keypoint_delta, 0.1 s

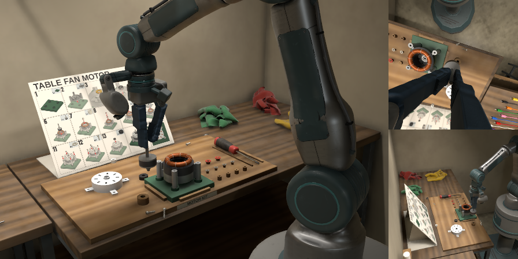R -130 401 997, 0 100 0, -80 0 -60, 7. Base. Camera 579, -1 35 94, 100 2 0

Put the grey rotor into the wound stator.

R533475534495500495506500504 B500500500
